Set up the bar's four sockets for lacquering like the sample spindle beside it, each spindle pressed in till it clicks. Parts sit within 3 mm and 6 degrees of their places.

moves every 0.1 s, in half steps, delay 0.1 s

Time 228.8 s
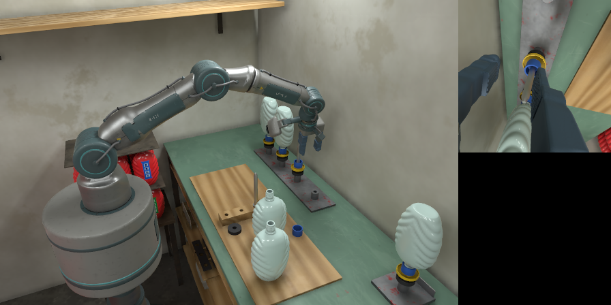C529 R568666550504596528403510480048e477572505

R546406441497516476500
R544406439496518474500
R543404435496520474500
R541406432496520472500
R540406430498520470503
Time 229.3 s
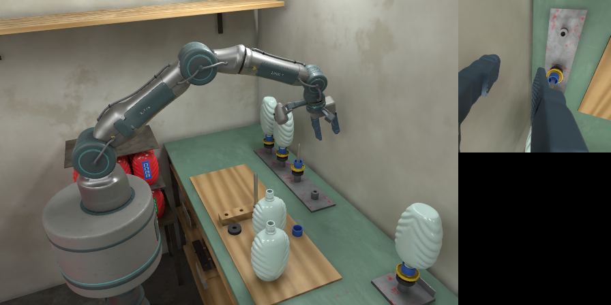C529 R581641534529593523405531495048e469557497

R536408426497522468500
R529408423497522466510
R523408420497522464500
R516406417497522462508
R506408414498522458500
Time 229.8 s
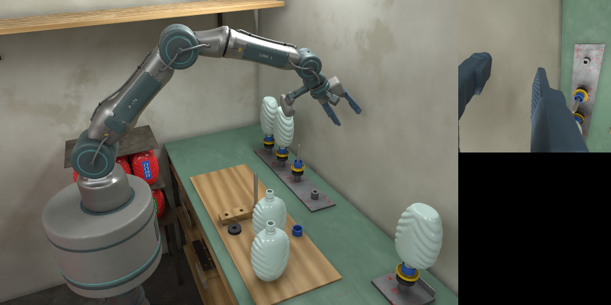C529 R589618514559580513419558510062e457543490

R496412412502522455509
R476424419504518455500
R464438428506512457508
R446464449511504462500
R434486465516498467507
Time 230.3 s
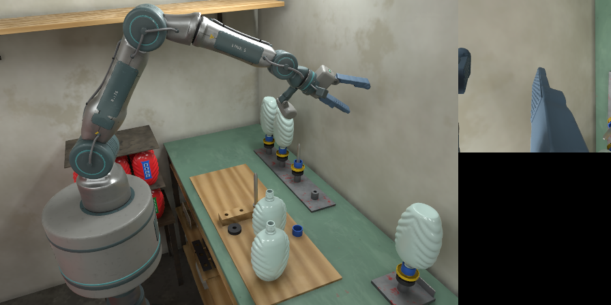C529 R585599494586551505449583523083e438530483

R419514481519492475500
R408538495523488481500
R404560506527486488500
R407570511528484496500
R413578512529484502500
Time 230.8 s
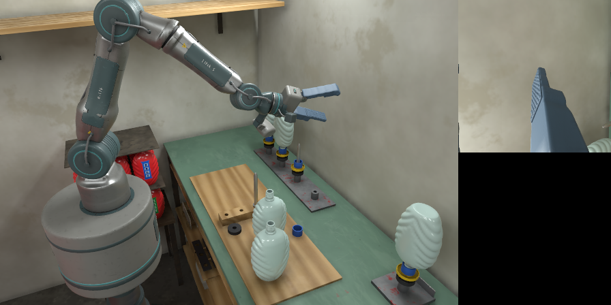C529 R563608492592532521462585536090e429526479

R417582512529486506500
R419586510528488510500
R420586507528490512500
R422588505530492514500
R424592503533494518500
